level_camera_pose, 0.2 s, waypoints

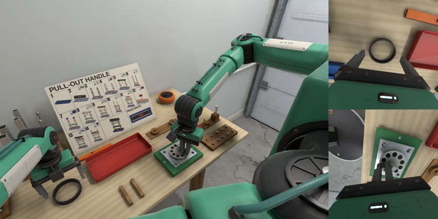R 72 547 490, 0 100 1, -87 -1 49, 11. L -346 551 352, 1 100 1, 80 -1 60, 106. Base. Camera 598, -1 58 82, 100 2 0
R518637373500600501413499549011 L414638338501600501580499560106 B500500500

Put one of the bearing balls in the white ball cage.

R518637373500600501413499549026
